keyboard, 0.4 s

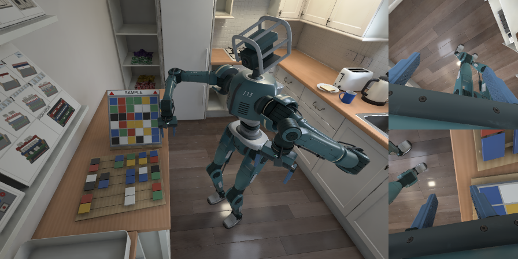R -129 756 895, 1 100 1, -98 1 -21, 57. L 322 580 482, 0 100 0, -76 1 65, 110. Base. Camera 876, 2 62 78, 100 -4 0

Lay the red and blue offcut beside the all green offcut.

R> a50 f36 s79
